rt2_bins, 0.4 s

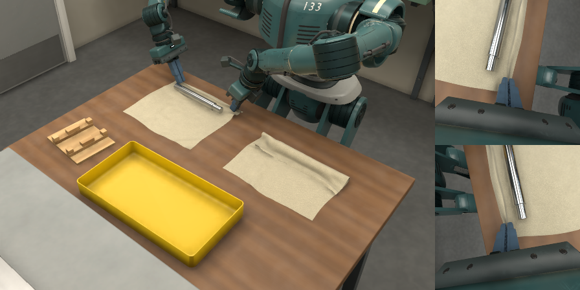R 237 -304 868, -1 42 -91, 100 -4 -3, 2. L 242 -80 866, -4 -41 -91, -100 3 2, 2. Base. Camera 1154 595 1697, -59 -48 -65, -63 77 0

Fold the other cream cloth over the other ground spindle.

0 144 126 151 129 169 128 242 144 127 152 128 168 128 244 128 128 128
